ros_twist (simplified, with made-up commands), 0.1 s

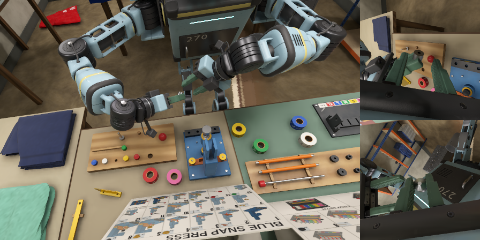R 456 -169 215, -47 78 -40, -42 -60 -68, 21. L 449 -125 252, -25 -67 -70, 20 67 -71, 42. Base. Camera 876 -165 734, -54 -2 -84, 11 99 -9

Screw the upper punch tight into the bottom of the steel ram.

right_twist: {linear: {x: 0.000, y: 0.000, z: 0.000}, angular: {x: 0.00, y: 0.00, z: 0.00}}
right_gripper: {position: 0.012}
left_twist: {linear: {x: 0.003, y: -0.003, z: -0.003}, angular: {x: 0.00, y: 0.00, z: 0.00}}
left_gripper: {position: 0.042}
cmd_vel: {linear: {x: 0.000, y: 0.000}, angular: {z: 0.00}}
